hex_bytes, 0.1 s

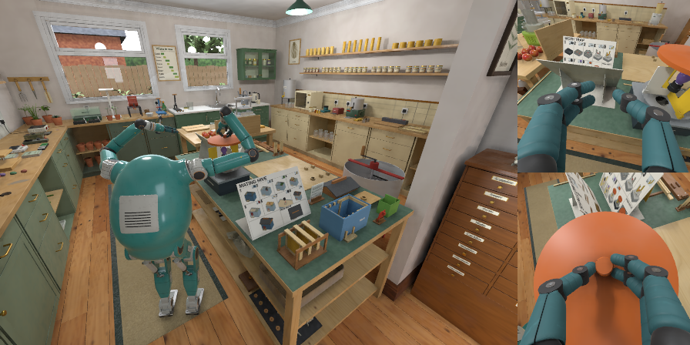R -240 405 1479, -17 76 62, 96 -1 27, 19, tips 0 -18 145, 12 18 146, -12 17 146. L -625 402 1579, 70 36 62, 67 0 -75, 25, tips 0 21 146, 12 -20 147, -12 -20 147. Base. Camera 792, 0 43 90, 100 1 0

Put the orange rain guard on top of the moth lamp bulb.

7F67E77FA800800800F81800800800800800800800800800800800800800800800CE7800800800800800800800800800800800800
